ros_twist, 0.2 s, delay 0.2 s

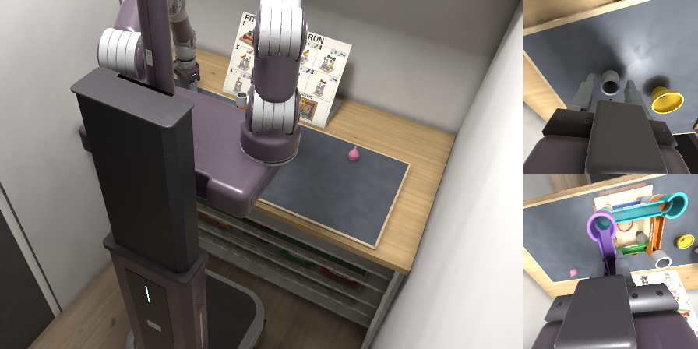R 334 -60 262, -1 -1 -100, 0 100 -1, 20. L 503 329 50, -1 0 -100, -39 -92 1, 56. Base. Camera -679 -491 1111, 64 27 -72, 45 -89 6

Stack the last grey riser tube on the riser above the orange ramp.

right_twist: {linear: {x: -0.001, y: 0.000, z: -0.034}, angular: {x: 0.00, y: 0.00, z: 0.00}}
right_gripper: {position: 0.010}
left_twist: {linear: {x: 0.000, y: 0.000, z: -0.007}, angular: {x: -0.01, y: 0.00, z: 0.00}}
left_gripper: {position: 0.020}
cmd_vel: {linear: {x: 0.000, y: 0.000}, angular: {z: 0.00}}
